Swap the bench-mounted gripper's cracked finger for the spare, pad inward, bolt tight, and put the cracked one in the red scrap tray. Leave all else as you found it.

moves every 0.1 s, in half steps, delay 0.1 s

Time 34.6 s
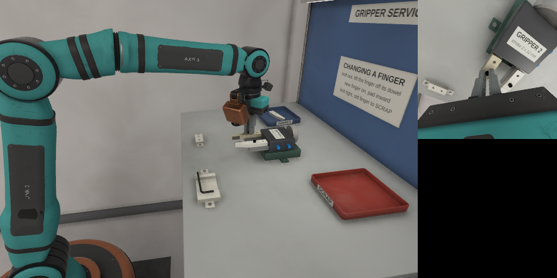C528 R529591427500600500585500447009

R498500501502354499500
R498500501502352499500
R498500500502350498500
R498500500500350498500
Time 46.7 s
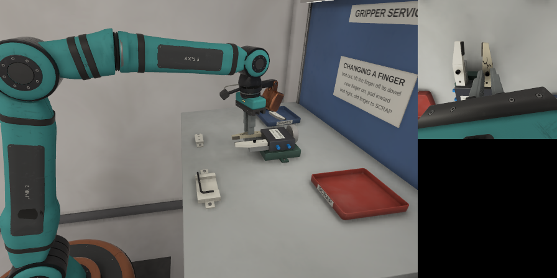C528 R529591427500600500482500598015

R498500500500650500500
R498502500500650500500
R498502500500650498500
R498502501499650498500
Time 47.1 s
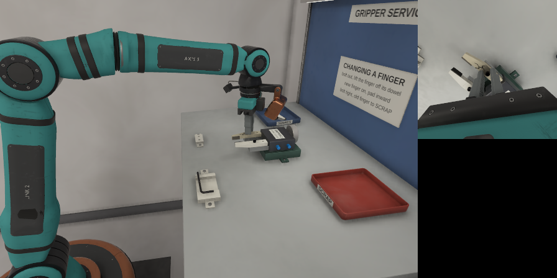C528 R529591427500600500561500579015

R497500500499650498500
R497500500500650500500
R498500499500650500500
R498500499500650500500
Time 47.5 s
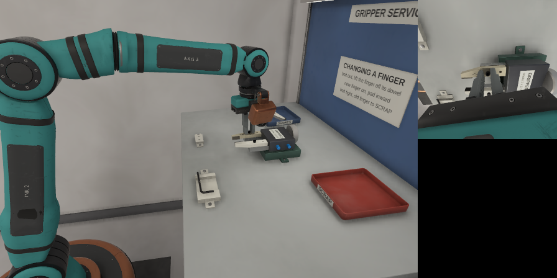C528 R529591427500600500600500508015

R498500500500650500500
R498500500500644500500
R498500501500604500500
R500500500501560502500
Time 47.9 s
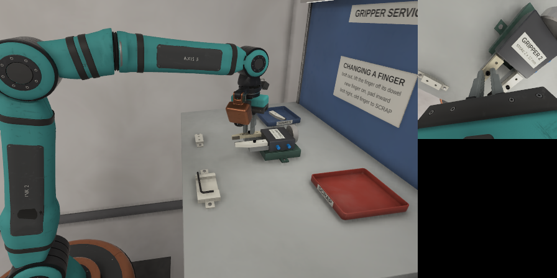C528 R529591427500600500576499436015

hold
hold
R497500500500500500500
hold
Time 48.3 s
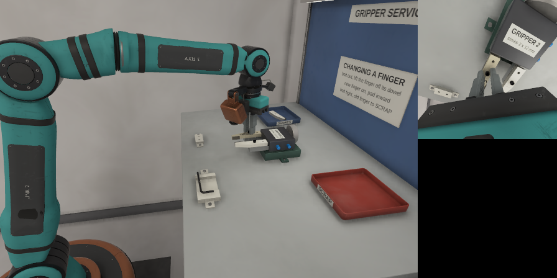C528 R529591427500600500570500428015

hold
hold
R499502499500484500485
R499502499500464500500
R497502500500424500500
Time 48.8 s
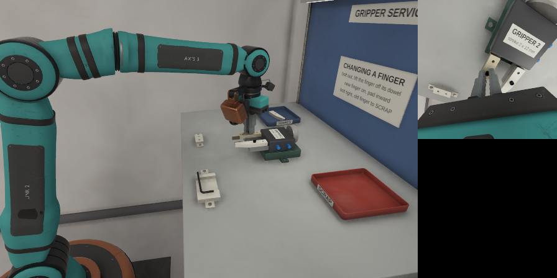C528 R529591427500600500574500433009

R497502500500390500500
R497502500500364500500
R497502499500354500500
R496502499500352500500
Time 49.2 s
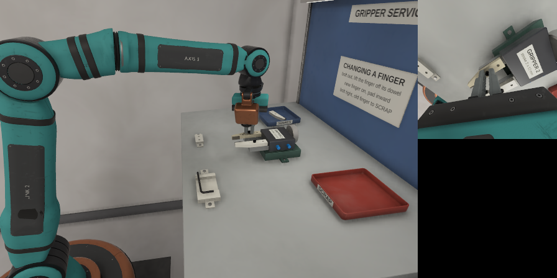C528 R529591427500600500600500493009

R496500500500350500500
R496500499500350500500
R496500499500350500500
R496500500500350500500
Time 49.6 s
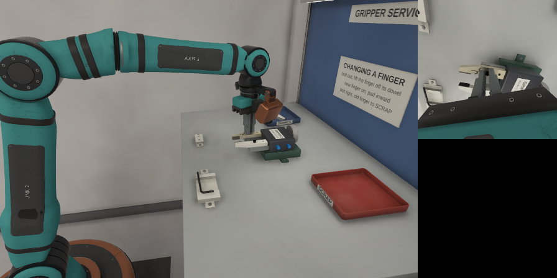C528 R529590427500600500572500569009

R496500499500350500500
R497500499500350500500
R496500500500350500500
R496500499500350500500
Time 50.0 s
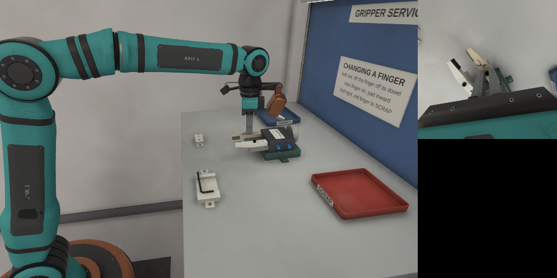C528 R529590427500600500498500600009

R496500500500350500500
R496500499500350502500
R496500498499350502500
R496500499499348502500
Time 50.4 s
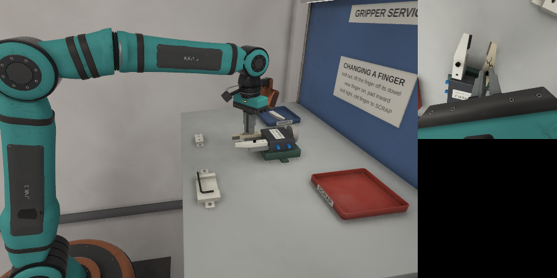C528 R529590427501600500424501565009

R496500498500348500500
R497500499500350500500
R496500499501350502500
R496500498498350502500
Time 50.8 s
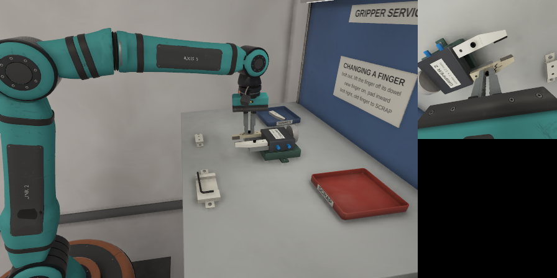C528 R529590427501600500401501488009

R496500500498350502500
R496500499497350501500
R497500498499350502500
R496500499499350501500
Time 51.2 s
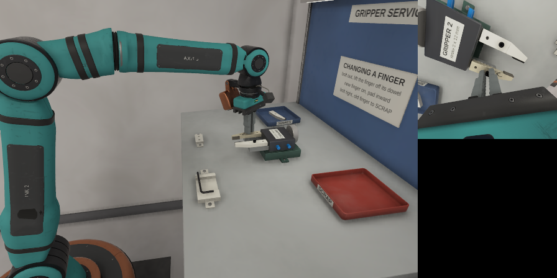C528 R529590427501600500443500418009

R497500500498358501500
R497500499498396501500
R496500499498440500500
hold
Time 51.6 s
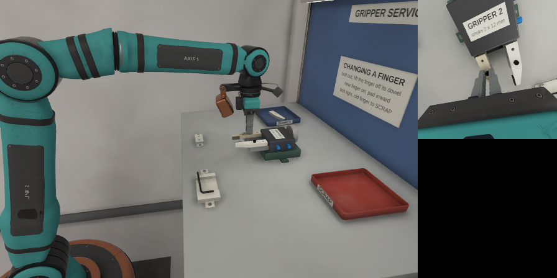C528 R529590427500600500503500400009

hold
hold
hold
R496500500500516500510
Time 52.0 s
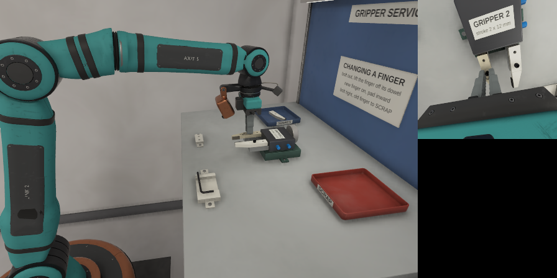C528 R529590427500600500507500400009

R496500500500538500506
R498500500500576500500
R500502500500610500500
R500502500500636500500
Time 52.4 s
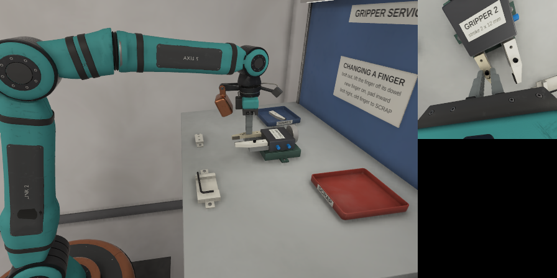C528 R529590427500600500474500403015

R498502499502646499500
R497500499502650499500
R497500500502650499500
R497500500500650500500
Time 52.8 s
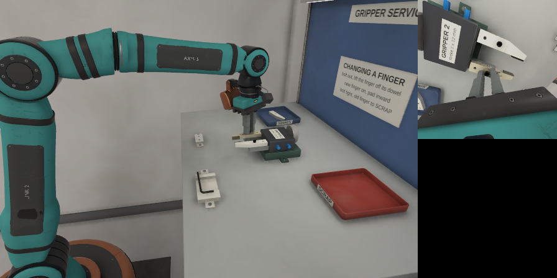C528 R529590427500600500412500453015

R498500499500650500500
R498500499500650500500
R498500500500650498500
R498502500500650498500
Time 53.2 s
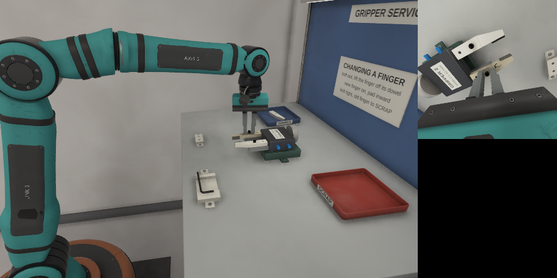C528 R529590427500600500406500534015

R498502501500650500500
R497502499502650499500
R497500500501652499500
R497500501501652498500
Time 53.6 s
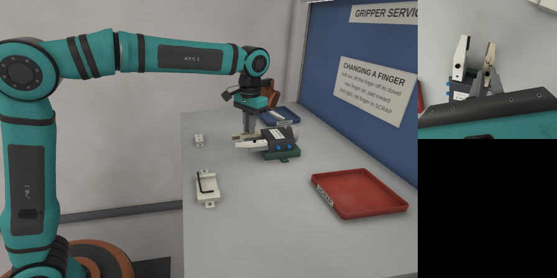C528 R529591427500600500462500592015

R498500499500650500500
R498502500500650500500
R498502500500650500500
R498500500500650500500
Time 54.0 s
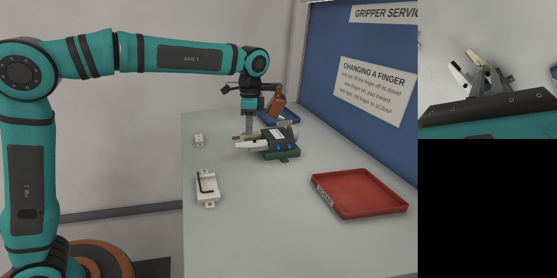C528 R529591427500600500543500590015

R498500501500650500500
R497500500500650500500
R498500499500650500500
R498500499500650500500
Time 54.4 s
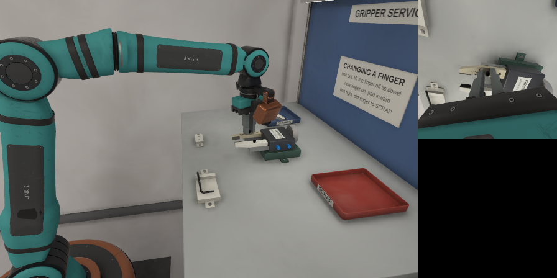C528 R529591427501600500596499529015

R498500499500650500500
R498502500500650502500
R498502500500644502500
R498502501500604500500
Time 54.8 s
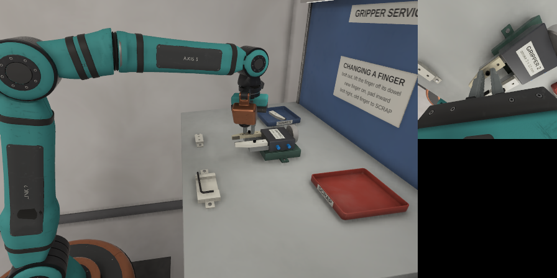C528 R529591427500600500586500449015

R498500501500560500500
R497500500
hold
hold
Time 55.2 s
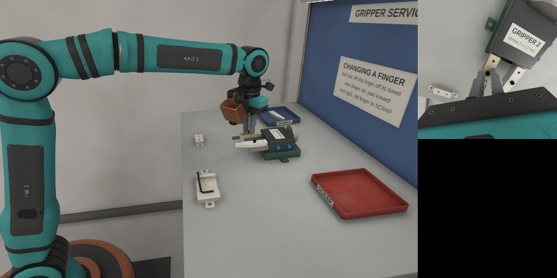C528 R529591427500600500570500428015

hold
R500500500500484500485
R500500500500462500500
R500500500500424500500
R499500501500390500500
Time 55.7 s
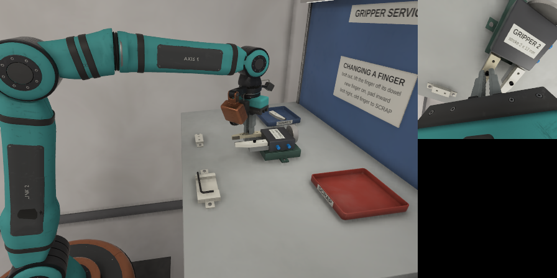C528 R529591427500600500577500436009

R498500501500364500500
R498500501500352500500
R498500501500350500500
R498500500500350500500
